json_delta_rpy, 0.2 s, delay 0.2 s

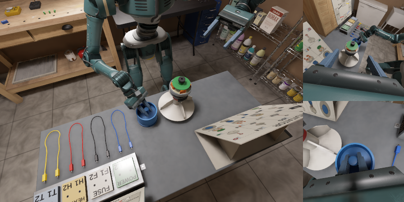R 469 -172 79, 53 37 -76, 57 -82 0, 23. L 416 147 359, 23 -80 -55, -96 -28 0, 87. Base. Camera 792 -253 676, -53 17 -83, 35 94 -3

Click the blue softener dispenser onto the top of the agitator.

{"right": {"position": {"x": -0.5, "y": 5.3, "z": 38.5}, "rotation": {"roll": 0.4, "pitch": -0.3, "yaw": 2.5}, "grip": 0.11}}
